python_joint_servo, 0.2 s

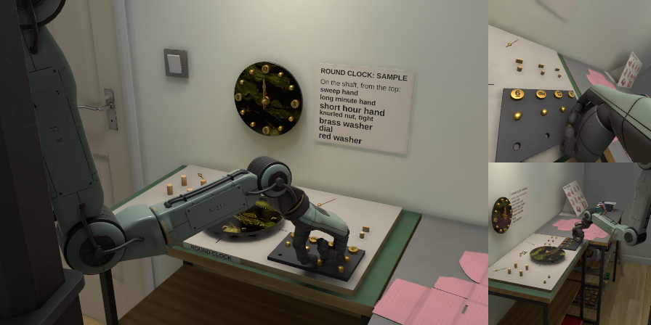R joints 49 1 101 -8 -66 12, 407 -392 883, 0 0 -100, 48 -87 0, 0, tips 23 41 129, 25 67 131, 8 52 81, -14 49 73. Torso joints 768. Base. Camera -572 -467 1517, 90 22 -38, 23 -97 -2
arm.servo_j([0.863, 0.017, 1.768, -0.134, -1.154, 0.215])
arm.gripper.move(0.000)
arm.move_thumb(0.023, 0.041, 0.129)
arm.move_index(0.025, 0.067, 0.131)
arm.move_middle(0.008, 0.052, 0.081)
arm.move_ring(-0.014, 0.049, 0.073)
torso.move(0.768)
base.move(0.000, 0.000, 0.000)

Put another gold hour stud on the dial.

arm.servo_j([0.858, 0.022, 1.828, -0.134, -1.218, 0.211])
arm.move_thumb(0.023, 0.045, 0.127)
arm.move_index(0.026, 0.063, 0.129)
arm.move_middle(0.008, 0.053, 0.078)
arm.move_ring(-0.014, 0.050, 0.070)
